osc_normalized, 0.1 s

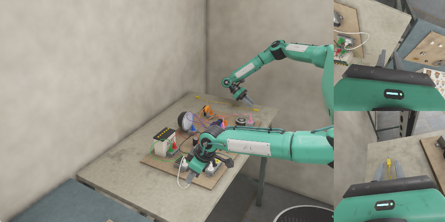R 466 -453 898, -78 24 -58, 29 96 1, 31. L 657 500 1038, 39 -8 -92, 19 98 0, 22. Base. Camera 467 1297 1740, 28 -84 -46, -96 -29 -6

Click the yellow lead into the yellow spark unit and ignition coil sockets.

[-0.048, 0.006, -0.038, -0.001, 0.000, -0.007, 0.64, 0.000, 0.000, 0.000, 0.000, 0.000, 0.000, 0.60, 0.000, 0.000, 0.000]
